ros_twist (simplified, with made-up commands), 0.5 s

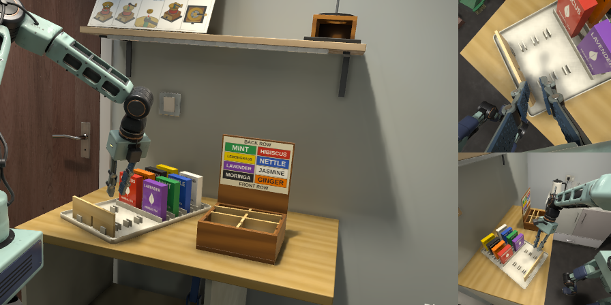R 456 -147 137, 30 27 -92, 66 -75 0, 23. Base. Camera -654 -468 503, 98 1 -21, 3 -100 8

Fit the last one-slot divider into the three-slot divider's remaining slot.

twist: {linear: {x: -0.002, y: 0.089, z: -0.034}, angular: {x: 0.00, y: -0.01, z: 0.39}}
gripper: {position: 0.023}
cmd_vel: {linear: {x: 0.000, y: 0.000}, angular: {z: 0.000}}
